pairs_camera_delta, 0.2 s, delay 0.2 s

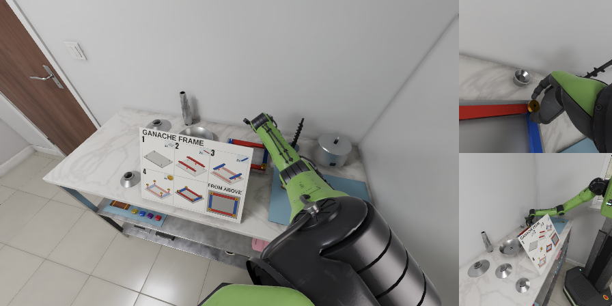R 192 -47 913, 0 67 74, 73 -51 46, 16, tips 9 26 125, 22 70 125, 7 45 70, -10 42 62. Base. Head -38 48. Camera 690, 0 -67 -74

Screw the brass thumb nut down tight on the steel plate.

position x=+0 y=+0 z=+0 rotation rx=+0.0 ry=+0.1 rz=+0.0 grip=-16 thumb thumb_x=-2 thumb_y=+18 thumb_z=-2 index index_x=+4 index_y=-17 index_z=-3 middle middle_x=+0 middle_y=+0 middle_z=+0 ring ring_x=+0 ring_y=+0 ring_z=-1
